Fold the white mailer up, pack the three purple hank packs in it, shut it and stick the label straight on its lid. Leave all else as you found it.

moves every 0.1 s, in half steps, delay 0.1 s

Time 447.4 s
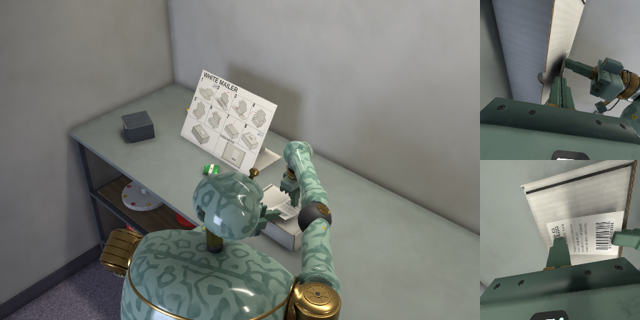C537 R543790573500600500430500429000e547737501 L527783559578531554522405522000e420795513

L500498498500500500514
R500502498 L499494496
R497494496 L486490488
R493486491 L471486482496500503500
R476488475 L462482491489500510500
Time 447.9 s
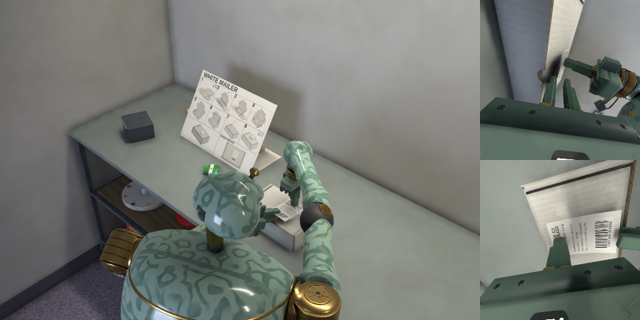C537 R543790573500600500430500429000e548737501 L526782558578531554522405523014e419796513

R467502462 L463478507482500519500
R478516473500500500500 L464476519477500523500
R495522491 L463474527475500524508
R500514500 L462474535477500523500
R500510500 L464478545481498523517
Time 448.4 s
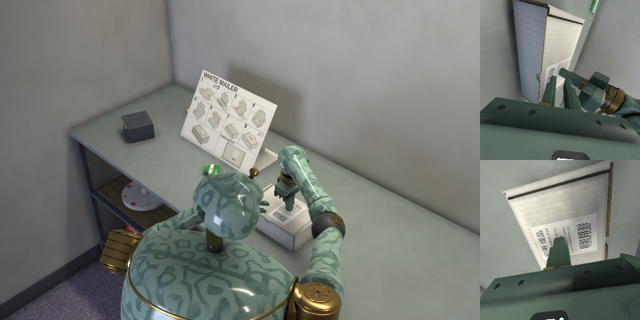C537 R538791568501600501430501429000e557744499 L516776561571553547537415538022e417787522

R497498496 L467484553483496522500
R491486491 L467484557483496521509
R476488475 L467482557484498518500
R467500462 L467484553486498516507e506456527
R476516471 L467488553485500512500e507464521
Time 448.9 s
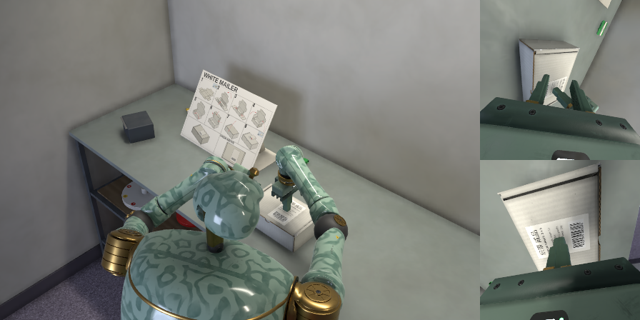C537 R534789564500600500430501429000e560746498 L506772577557573538551432552048e417771535

R493522491 L469492555485504508508
R502514502 L467492557485504506500
R500510502 L470494559484504504507
R498498498 L470496559486504504500
R493488493 L470496559486506504507
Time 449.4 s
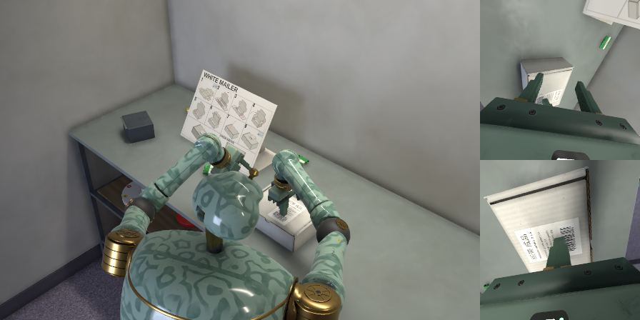C537 R533791563501600500430500429000e560747497 L499770590554580527557442558063e419764538

R479490477 L469492557486506504500
R467500462 L470490550486504504500
R476514471 L482496531492502503500
R493520491 L493498511
R500514502
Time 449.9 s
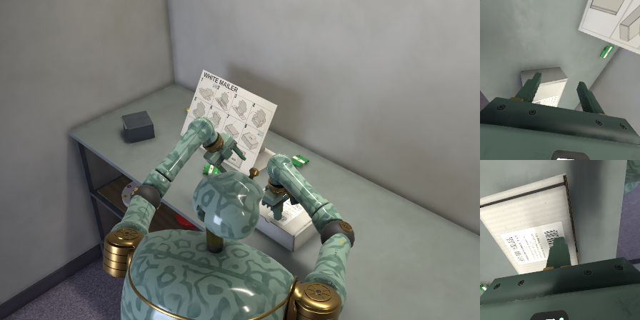C537 R528791558500600500430501429000e563749496 L493769602553583516561450561070e423754542

R500514502
hold
hold
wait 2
L501502504
hold
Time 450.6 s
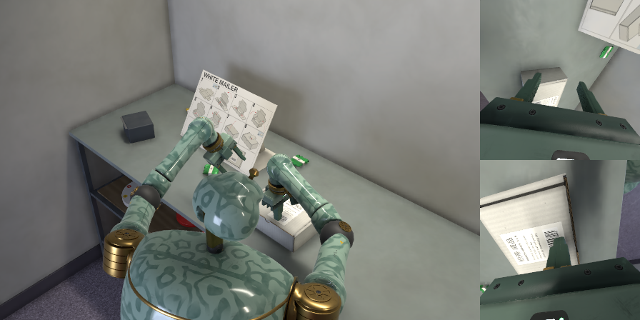C537 R528791558501600500430500429000e562749496 L493769602553583516561450561070e423754542

hold
hold
R502490500
R504468497500500502512
R516446486504500501500
R530440470508500501522
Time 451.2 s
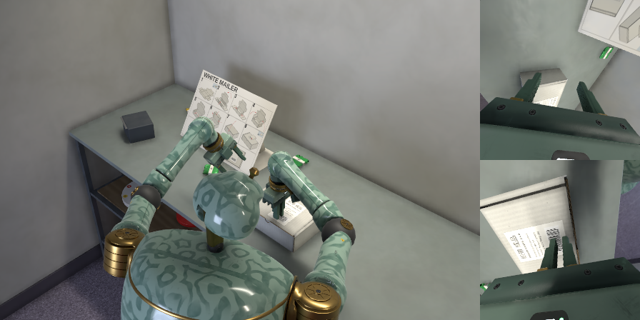C537 R529787558500600500430500429012e563747496 L493769603553583516561450561070e423755542

R548442453510500501500 L500498498
R561446445512498500519
R573454442514498500500
R579462443514500500518e586498438
R583470444514500500500e580506433
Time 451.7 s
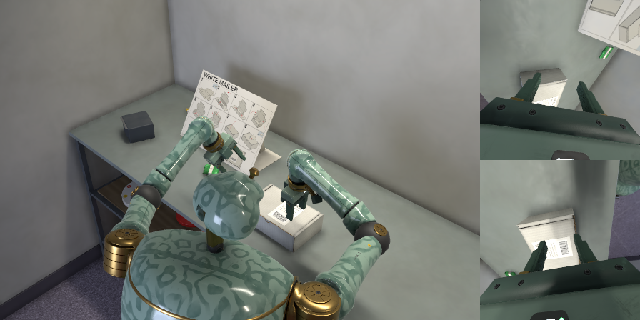C537 R545772544500599513430509429070e588741483 L493769603553583516561450561070e423754542

R580478451512498500500e570510432
R552486469508498499500
R520494487
hold
R500500500
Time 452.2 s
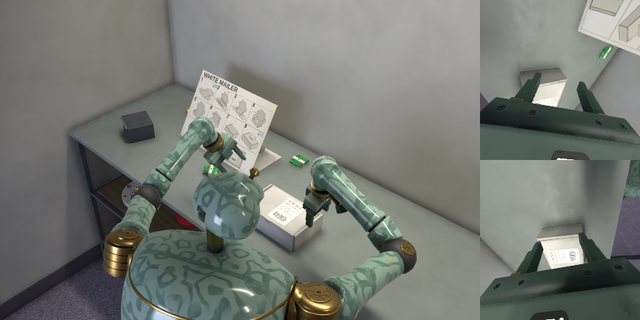C537 R556769537500598520431514429070e597743473 L493769603553583516561450561070e423754542

hold
L500498498
hold
hold
hold
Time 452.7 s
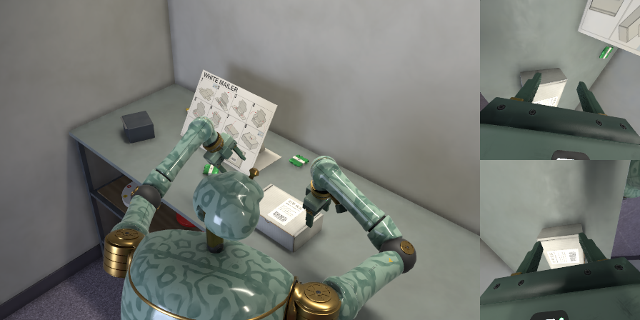C537 R556769537500598519431514429070e597742474 L493769603553583516561450561070e423754542

hold
hold
hold
hold
hold
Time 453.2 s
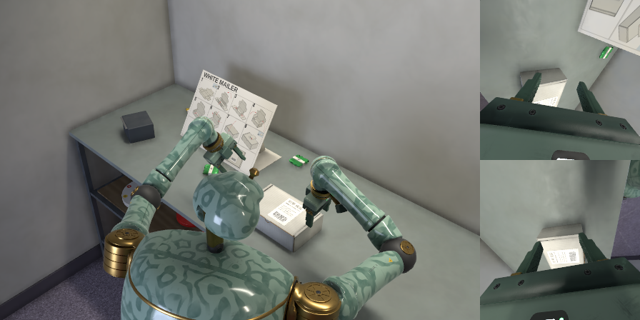C537 R556769537500598519431514429070e597742474 L493769603553583516561450561070e423754542

done
